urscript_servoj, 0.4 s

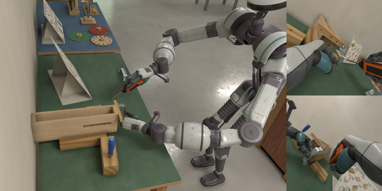R joints 78 37 -73 107 -12 -47 62, 824 11 994, 71 10 -70, 60 44 66, 36, tips 20 29 153, 29 84 155, 5 86 154. L joints 65 40 -54 73 136 -25 -3, 869 129 897, 5 -96 -26, -100 -5 0, 2, tips 21 -45 153, 29 -67 154, 6 -67 155. Torso joints 487. Base. Camera 1193 1219 1888, -29 -75 -60, -96 26 13
servoj([1.3569, 0.6419, -1.2824, 1.8736, -0.2075, -0.8183, 1.0868]) # right
rq_move(179) # right
set_thumb([0.020, 0.029, 0.153]) # right
set_index([0.029, 0.084, 0.155]) # right
set_middle([0.005, 0.086, 0.154]) # right
servoj([1.1271, 0.6895, -0.9407, 1.2712, 2.3768, -0.4284, -0.0598]) # left
rq_move(252) # left
set_thumb([0.021, -0.045, 0.153]) # left
set_index([0.029, -0.067, 0.154]) # left
set_middle([0.006, -0.067, 0.155]) # left
set_torso([0.487])
set_base([0.000, 0.000, 0.0000])

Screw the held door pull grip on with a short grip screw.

servoj([1.4262, 0.6487, -1.2422, 1.7652, 0.1233, -0.7783, 1.1282]) # right
rq_move(211) # right
set_thumb([0.024, 0.068, 0.140]) # right
set_index([0.029, 0.059, 0.146]) # right
set_middle([0.007, 0.074, 0.150]) # right
servoj([1.1284, 0.6913, -0.9408, 1.2746, 2.3765, -0.4270, -0.0582]) # left
rq_move(255) # left
set_thumb([0.024, -0.068, 0.144]) # left
set_index([0.029, -0.052, 0.148]) # left
set_middle([0.006, -0.059, 0.150]) # left
set_base([0.000, 0.000, 0.0001])
